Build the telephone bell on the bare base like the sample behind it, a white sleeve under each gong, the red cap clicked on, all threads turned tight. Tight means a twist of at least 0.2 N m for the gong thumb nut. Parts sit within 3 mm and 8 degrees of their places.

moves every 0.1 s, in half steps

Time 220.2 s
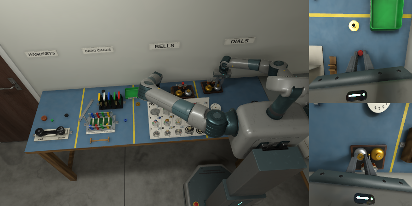C555 R623847531500600500401500516024e690754484 L483859504480598494475500597021e484745437

R503498497502644499500
R503498497500644500500
R502498496500644500500
R502498496500646500500
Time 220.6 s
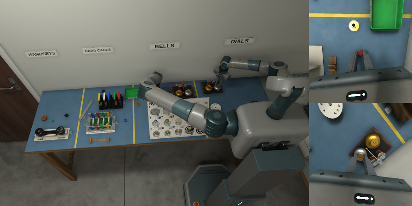C555 R623847531500600500436500577024e691755484 L483859504480598494475500597021e484745437

R502498496500646500500
R502498496500638500500
R503498497500598500500
R503498497500554500511
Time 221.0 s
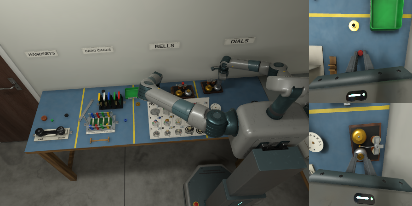C555 R623847531500600500518500598024e691757484 L483859504480598494475500597021e484745437

hold
hold
hold
hold
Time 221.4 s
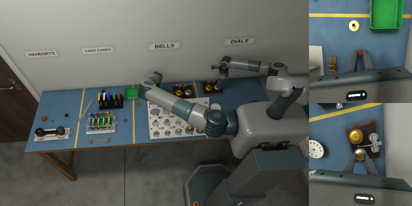C555 R623847531500600500526500596035e691757484 L483859504480598494475500597021e484745437

R500498497500454500500
R500498497500408500500
R502496499500372500500
R503496497500360500500
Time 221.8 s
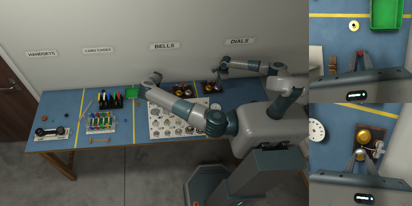C555 R623847531500600500487500599035e690757484 L483859504480598494475500597021e484745437

R503498497500356500500
R502498496500356500500
R503498497500356500500
R503498497498356501500
